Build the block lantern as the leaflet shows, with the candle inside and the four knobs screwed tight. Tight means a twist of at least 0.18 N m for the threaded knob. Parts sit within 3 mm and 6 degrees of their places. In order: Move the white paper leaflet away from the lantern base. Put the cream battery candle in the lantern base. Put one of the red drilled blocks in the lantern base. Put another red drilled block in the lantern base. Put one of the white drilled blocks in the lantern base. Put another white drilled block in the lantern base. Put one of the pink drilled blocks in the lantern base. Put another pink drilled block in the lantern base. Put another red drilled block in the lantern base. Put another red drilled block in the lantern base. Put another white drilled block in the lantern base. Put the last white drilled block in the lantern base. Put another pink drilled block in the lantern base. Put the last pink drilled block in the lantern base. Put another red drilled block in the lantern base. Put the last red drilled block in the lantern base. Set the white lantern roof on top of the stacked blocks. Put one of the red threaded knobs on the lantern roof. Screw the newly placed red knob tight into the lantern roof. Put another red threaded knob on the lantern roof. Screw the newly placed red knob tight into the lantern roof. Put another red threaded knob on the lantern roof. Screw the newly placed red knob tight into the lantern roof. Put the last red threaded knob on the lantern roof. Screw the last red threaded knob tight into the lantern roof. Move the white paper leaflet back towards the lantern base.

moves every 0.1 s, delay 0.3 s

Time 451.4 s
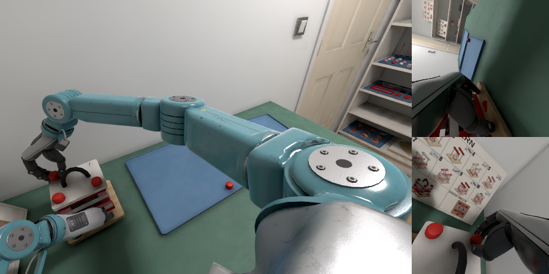C537 R395603345501600500401501487018t514532623i524565625m507564624e488555340 L423634324471586542419502441046t510495623i513411625m506457573e423575224 E441537

R498501500500551500500t503511497i499495499
R498501500501555500500
R498500500501556500500
R498500501501554500500
R498500501501550499500t504511497
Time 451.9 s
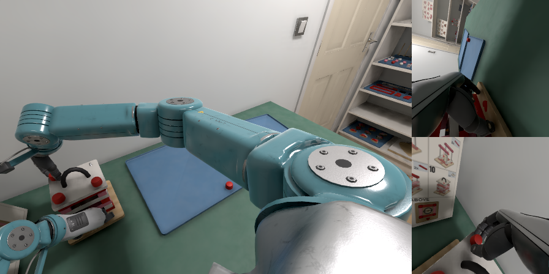C537 R395604344501600499424501565018t514531624i524564625m506563624e488556340 L422634325471586542419502441046t510495623i513411625m506457573e423575224 E441537

R498500501501524499500t502506499i500498500m500499500
R499500501500487500500t500501500i500501500m500501500
R500501502500460500500t500499500i500501500m500501500e531504537
R500501502500448499500t501499500i500502500m500502500
R500501501500444499500t500498500i500503500m500502500
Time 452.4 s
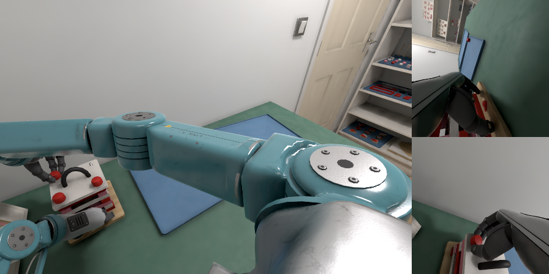C537 R395603344500600500483500599019t513530624i524564625m506564625e472555323 L423634325471586542419502441046t510495623i513411625m506457573e423575224 E441537

R501501501499443500500i500502500m500502500
R501501502499444500500i500500499m500501500e523497518
R500501503499449500500t500499500i500499500
R499500503499455501500i500500501
R500501502499460500500t501503500i500498501m501497501
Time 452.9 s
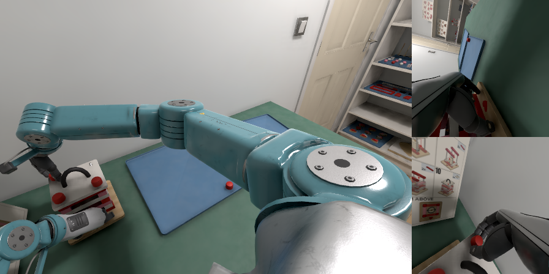C537 R395604344501600500410501544024t514527624i524567625m506566625e488557340 L422634325471586542419502441046t510495623i513411625m506457573e423575224 E441537

R500501502500466500500t501502499i500501500m501501500
R499501502500470500500t502507499i500498500m500498500
R499501502500471500500t501500500i500499500
R499501501500484500500t501505499i500496499m500497499
R499501500500506500500t500509498i499493499m500495499
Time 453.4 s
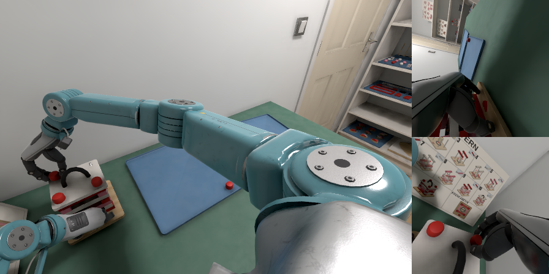C537 R395603344501600500403501476022t514529624i524566625m506565625e487557339 L423634325471586542419502441046t510495623i513411625m506457573e423575224 E441537

R500501501500522500500t501513496i499494498m500495498
R500501501500528500500e524502520
R499501500500532500500t502512497i499494498m500495499
R499500500500537500500
R499500500500541500500e506500504
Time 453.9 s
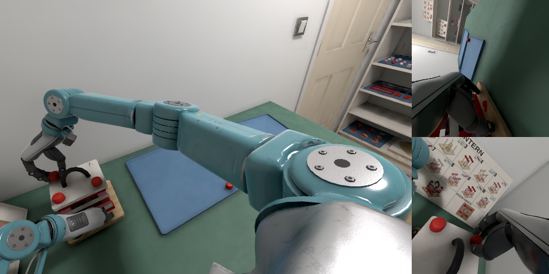C537 R395603344501600500404501472018t514531624i524565625m506563624e485557337 L422634325471586542419502441046t510495623i513411625m506457573e423575224 E441537

R499501500500545500500t502511497
R499501500500550500500t502509498i499495499m500497499
R499501500500554500500t502507498i499496499
R498501501500556500500t502506498m500498499
R498501501500555500500i499497499e462495465
